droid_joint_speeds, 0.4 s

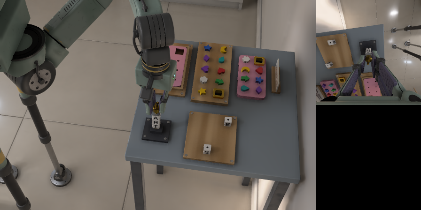R joints -50 117 64 112 -125 -101 -152, 589 -105 930, 0 0 -100, -98 18 0, 16. Torso joints 490. Camera 670 -766 1781, -7 61 -79, 99 11 -1

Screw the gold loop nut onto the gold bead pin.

[0.01, -0.02, 0.03, 0.03, 0.02, 0.03, -0.01, 0.91, 0.000]
